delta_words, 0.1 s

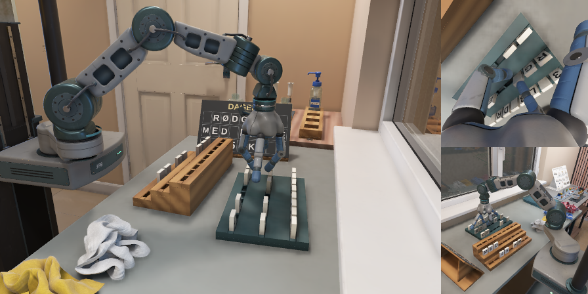R 116 357 862, 0 100 0, 98 0 -21, 18, tips 0 -18 157, 124 0 138, 0 19 158, -124 0 138. Base. Camera 449, 0 33 94, 100 -1 0

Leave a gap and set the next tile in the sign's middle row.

R right 19 down 8 near 15 tipaway 0t500499500i500500500m500500500r500500500 B500500500
